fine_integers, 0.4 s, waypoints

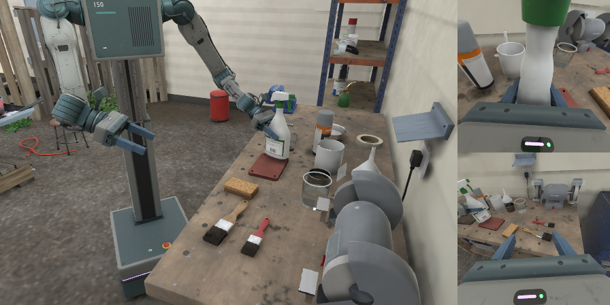R 710 -56 268, 41 81 -43, 89 -45 0, 77. L 546 492 123, 85 32 -41, 35 -94 1, 56. Camera 1488 -153 633, -81 36 -47, 40 91 0
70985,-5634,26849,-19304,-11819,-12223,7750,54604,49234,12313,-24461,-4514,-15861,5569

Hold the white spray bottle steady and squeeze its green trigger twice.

70913,-5751,26921,-19299,-11808,-12238,7750,47306,58727,12114,-22956,-6860,-14899,4574
